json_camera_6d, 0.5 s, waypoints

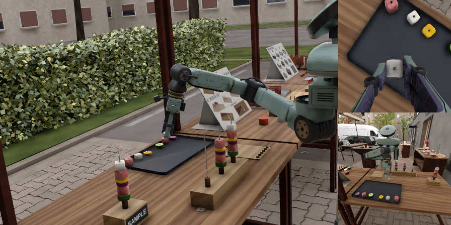R -6 77 1670, -21 95 25, 1 -25 97, 27. Base. Camera 1437, -9 -97 -24
{"arm": {"position": [-0.006, 0.077, 1.670], "rotation": [-0.977, -0.209, -0.041, 0.013, -0.249, 0.968], "gripper": 0.027}, "base": [0.000, 0.000, 0.000]}

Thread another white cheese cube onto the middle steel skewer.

{"arm": {"position": [0.049, 0.033, 1.558], "rotation": [-0.918, -0.127, -0.377, -0.348, -0.199, 0.916], "gripper": 0.000}, "base": [0.000, 0.000, 0.000]}
